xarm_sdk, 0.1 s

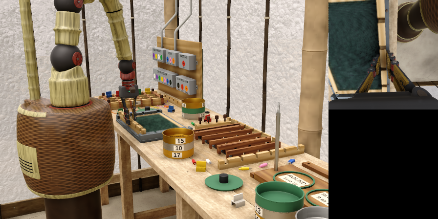R 420 82 55, -2 -6 -100, -92 39 0, 18. Base. Camera -834 -1438 605, 68 69 -25, 71 -71 -3
arm.set_servo_cartesian([420.1, 82.4, 55.0, -179.8, -3.6, -112.8])
arm.set_gripper_position(114)
base.move(0.0, 0.0, 0.0)

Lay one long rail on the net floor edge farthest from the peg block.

arm.set_servo_cartesian([421.0, 82.7, 51.3, -179.8, -3.3, -112.8])
arm.set_gripper_position(181)
base.move(-0.1, -0.1, 0.0)
